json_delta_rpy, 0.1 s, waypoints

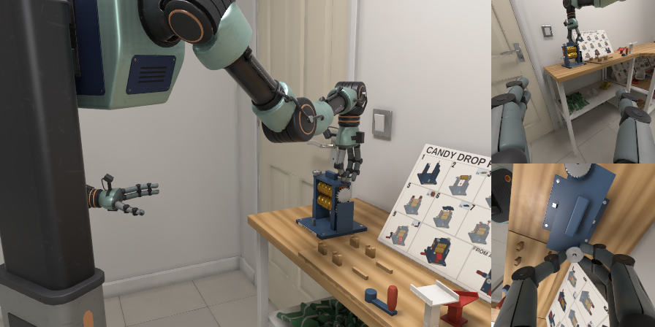R 615 -330 1020, 0 0 -100, 98 -20 0, 17, tips 0 -17 145, 12 18 146, -12 16 146. L 373 225 931, 44 -90 -2, -88 -43 -19, 126, tips 0 75 145, 12 -74 147, -12 -74 147. Base. Camera -523 -693 1339, 83 51 -23, 52 -85 -2

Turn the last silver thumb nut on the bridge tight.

{"right": {"position": {"x": -0.3, "y": 1.1, "z": 1.7}, "rotation": {"roll": -0.1, "pitch": -0.6, "yaw": -13.2}, "grip": 0.02, "thumb": {"thumb_x": 0.0, "thumb_y": 19.0, "thumb_z": -8.0}, "index": {"index_x": 0.0, "index_y": -14.0, "index_z": -5.0}, "middle": {"middle_x": 0.0, "middle_y": -14.7, "middle_z": -5.5}}, "left": {"position": {"x": -0.2, "y": 0.8, "z": -0.1}, "rotation": {"roll": 0.7, "pitch": -0.5, "yaw": -0.1}}, "base": {"forward": 0.0, "left": 0.1, "turn_left": 0.0}}
